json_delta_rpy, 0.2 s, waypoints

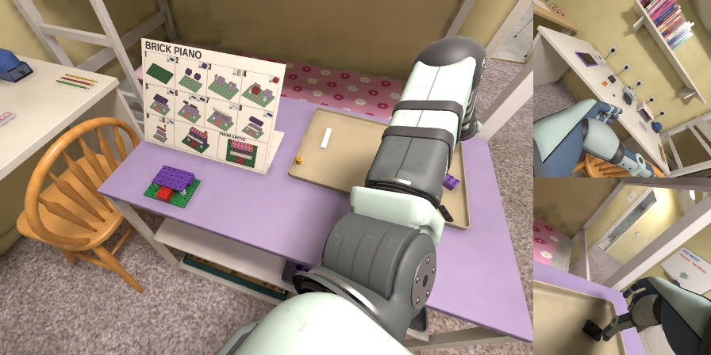R 55 -842 55, -4 -32 -95, -28 -91 31, 34, tips 9 8 103, 13 73 97, 5 37 62, -8 34 55. L 501 259 257, 78 -62 9, -61 -73 31, 81, tips 13 10 103, 18 -89 104, 3 -89 105, -11 -90 102. Base. Head -47 53. Camera 102 -56 589, 40 -44 -80, -74 -68 0

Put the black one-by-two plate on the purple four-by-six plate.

{"right": {"position": {"x": 0.6, "y": 4.9, "z": -2.5}, "rotation": {"roll": 8.9, "pitch": -0.9, "yaw": 2.4}, "thumb": {"thumb_x": 3.0, "thumb_y": -3.0, "thumb_z": -8.0}, "index": {"index_x": 0.0, "index_y": -9.0, "index_z": -6.0}, "middle": {"middle_x": 0.0, "middle_y": -0.4, "middle_z": 0.0}, "ring": {"ring_x": 0.0, "ring_y": 0.0, "ring_z": -0.1}}, "left": {"position": {"x": -0.2, "y": -0.3, "z": 0.1}, "rotation": {"roll": 0.0, "pitch": -0.1, "yaw": 0.0}}, "base": {"forward": 0.0, "left": -0.1, "turn_left": 0.0}, "head": {"pan": 0.2, "tilt": 0.0}}
